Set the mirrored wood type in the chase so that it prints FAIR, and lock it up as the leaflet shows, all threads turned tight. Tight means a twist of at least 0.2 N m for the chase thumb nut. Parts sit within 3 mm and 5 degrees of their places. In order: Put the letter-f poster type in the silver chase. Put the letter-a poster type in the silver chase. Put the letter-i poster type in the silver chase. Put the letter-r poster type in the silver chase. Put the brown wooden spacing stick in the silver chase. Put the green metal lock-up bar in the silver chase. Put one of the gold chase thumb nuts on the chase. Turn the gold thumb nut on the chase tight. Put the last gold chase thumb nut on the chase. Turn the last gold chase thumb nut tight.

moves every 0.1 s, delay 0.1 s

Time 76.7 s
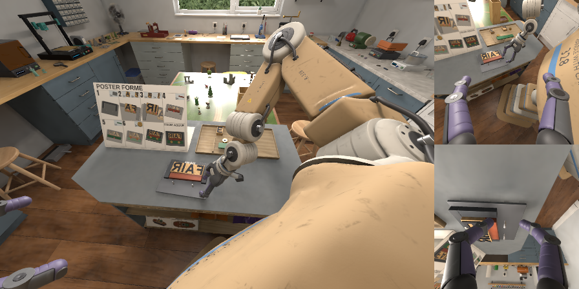C547 R488626315453588508484500401046t500469646i500531646e544527349 L443551261549563560584484448126t500575646i500426647e373531186 E458547

R500503500e505510502
R498500500e504507501
R497499499e499505501
R498500500e499504501
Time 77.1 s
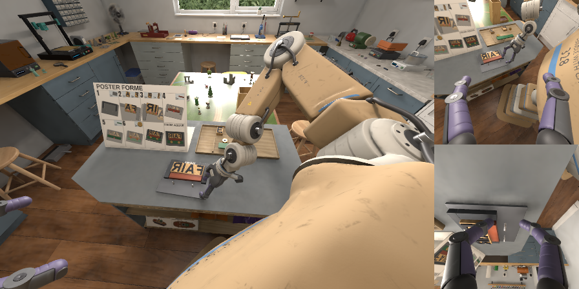C547 R488627315452588508484500401046t500469646i500531646e546531349 L443551261549563560584484448126t500575646i500426647e373531186 E458547

R498500500e501505501
R498499500e502505501
Re502504501
R499499499e502506501
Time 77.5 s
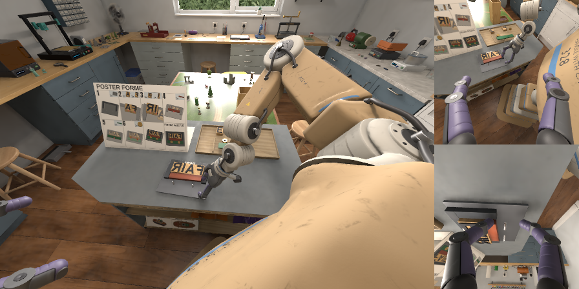C547 R486628316452588508484500401046t500469646i500531646e546533350 L443551261549563560584484448126t500575646i500426647e373531186 E458547

Re503506500
R499500499
Re502506501
hold
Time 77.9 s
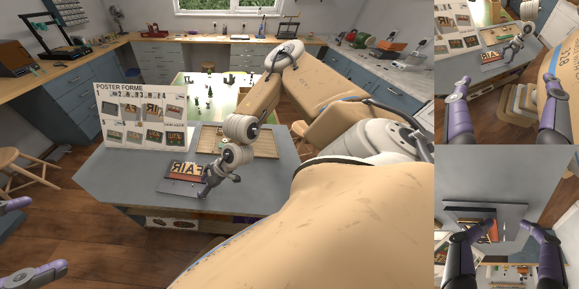C547 R486628316452588508484500401046t500469646i500531646e547535350 L443551261549563560584484448126t500575646i500426647e373531186 E458547

R503498500e507505501
R505497499e509505501
R505498498e506504500
R502498499e502501500
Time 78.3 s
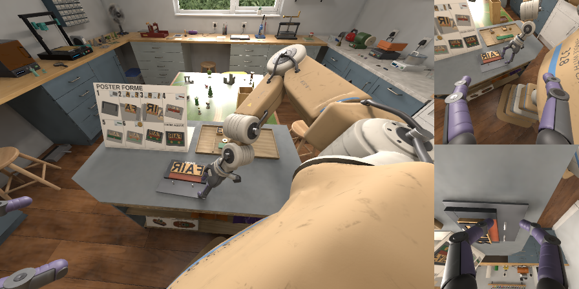C547 R487628316453588508484500401046t500469646i500531646e549537350 L443551261549563560584484448126t500575646i500426647e373531186 E458547

Re501501500
hold
Rt500501500i500499500
R502492501t500503500i500496500
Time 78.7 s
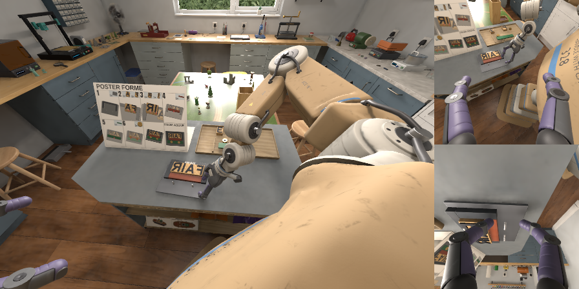C547 R487627316452588508484500401046t500469646i500531646e550538350 L443551261549563560584484448126t500575646i500426647e373531186 E458547

R502482505t500507498i500490498e510491500
R503478518t500504499i500495499
R505482535500499501500t500498501i500502501
R508487547t500496501
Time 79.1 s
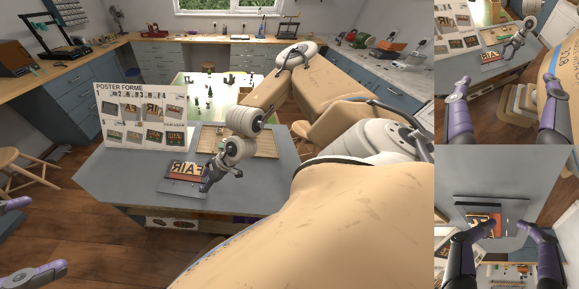C547 R488622319452588508484500401034t500474645i500525645e556535350 L443551261549563560584484448126t500575646i500426647e374531186 E458547

R510491553500499502500
R513494553
R519495552501499501500
R528496548501498501500
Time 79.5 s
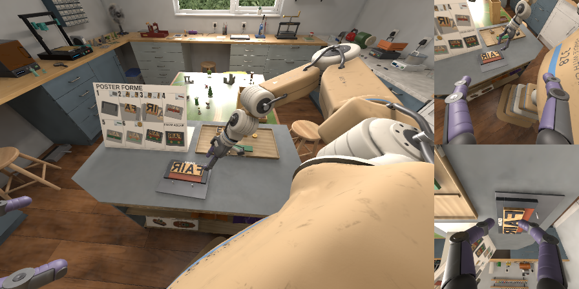C547 R492618340450587507485499401042t500470646i500529647e576535345 L443551261549563560584484448126t500575646i500426647e373531185 E458547

R536497542
R542498535501499501500
R545500530501499502500
R544502524
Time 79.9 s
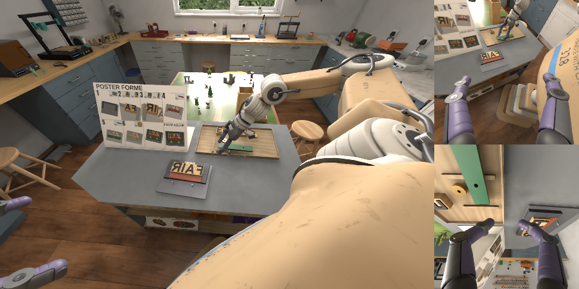C547 R506617359449586506488500401043t500470646i500529647e591538338 L443551261549563560584484448126t500575646i500426647e373531185 E458547

R539505520
R529508515500499500500
R518511509
R510509504
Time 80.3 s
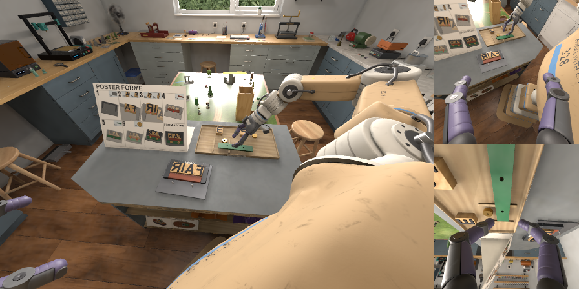C547 R522620368447585505489499401043t500470646i500529647e600541331 L443551261549563560584484448126t500575646i500426647e373531186 E458547

hold
R501499499
hold
hold
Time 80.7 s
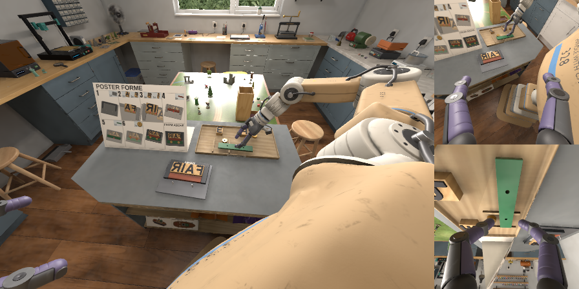C547 R525623369447585505490499401043t500470646i500529647e600542331 L443551261549563560584484448126t500575646i500426647e373531185 E458547

R499503499
R498510499501500501500
R498515498
R499517498
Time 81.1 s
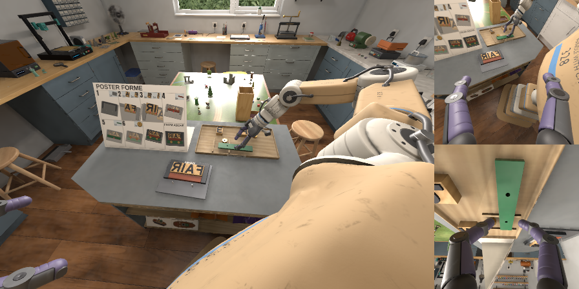C547 R524626369447584505490500401043t500470646i500529647e599542331 L443551261549563560584484448126t500575646i500426647e373531186 E458547

R500515499
R500511499
R500505498
R500501498
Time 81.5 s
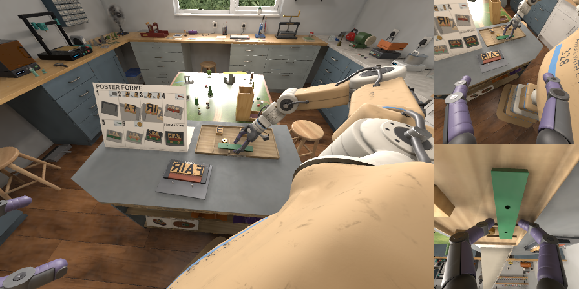C547 R524632369447584505490500401043t500470646i500529647e597543333 L443551261549563560584484448126t500575646i500426647e373531185 E458547

hold
hold
Rt500504500i500495500
hold
Rt500504500i500494500
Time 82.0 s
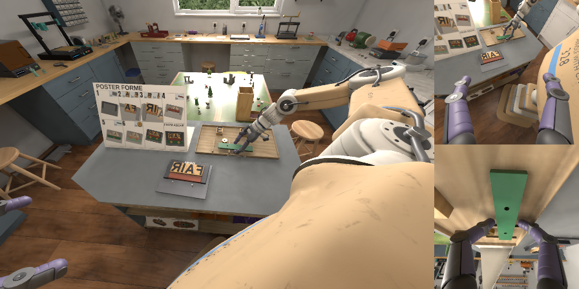C547 R524632369447584506490500401039t500472646i500527647e597543333 L443551261549563560584484448126t500575646i500426647e373531186 E458547

Rt500504500i500494500
Rt500504500i500494500
Rt500499500i500494500
Rt500504499i500493498
Rt500510497i500485494
Rt500517495i500478491
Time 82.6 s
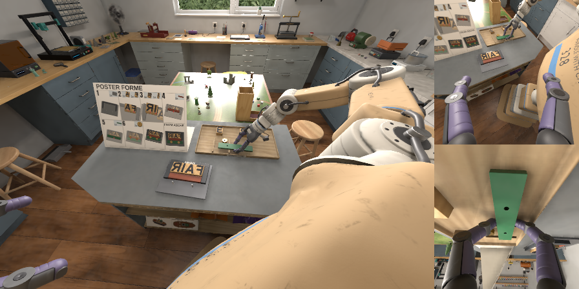C547 R524632369447584506490500401031t500475646i500522647e597543333 L443551261549563560584484448126t500575646i500426647e373531186 E458547

Rt500511496i500485494
R500495499t500507498i500491497
R500485499
R498472497t500506498
R491463490501500499500t500507498i500489497
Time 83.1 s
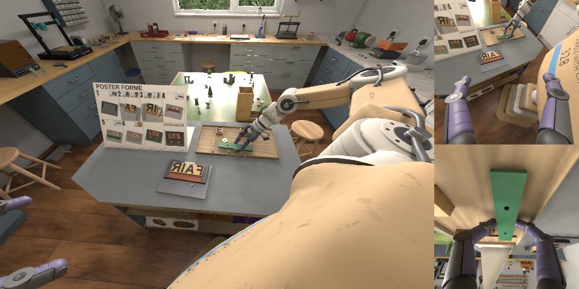C547 R524630369447584506489500401030t500476646i500522647e598542332 L443551261549563560584484448126t500575646i500426647e373531185 E458547

R481461482501501499500
R470471472502501499500t500509497i500487495
R461483464502501498500t500511497i500485495
R458493461501501498500t500512496i500482494
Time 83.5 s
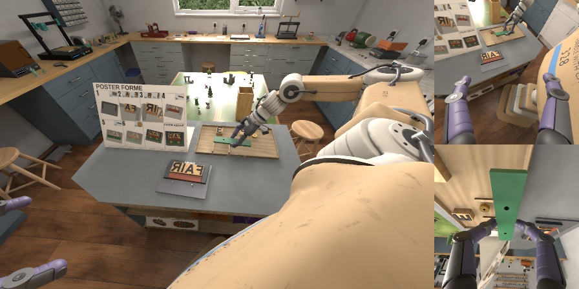C547 R517617363448585508488503401029t500476646i500522647e599541331 L443551261549563560584484448126t500575646i500426647e373531185 E458547

R456497460501501499500t500514496i500481493
R457500460501501499500t500515495i500478492
R459501461502501499500e447492526
R458502460502501499500e436491523
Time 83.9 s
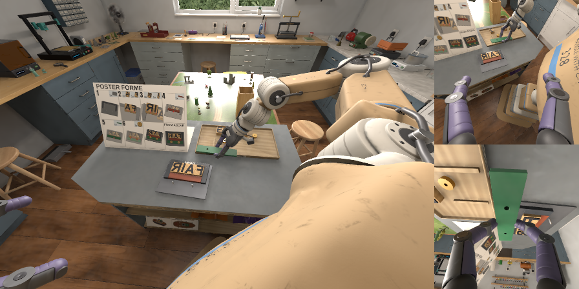C547 R499616347450586511486505401029t500476646i500521646e586538341 L443551261549563560584484448126t500575646i500426647e373531186 E458547

R457502460502501499500e425491520
R458504460501501499500e419492513
R461506462501501499500
R465509466501501499500
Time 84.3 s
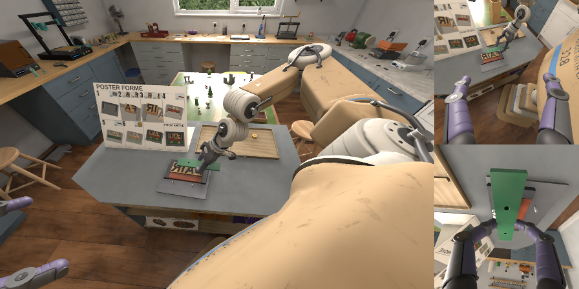C547 R481618331452587514485508401028t500476646i500521646e556535350 L443551261549563560584484448126t500575646i500426647e373531186 E458547

R472511472501501499500
R480513481
R489513489501501500500
R497507495
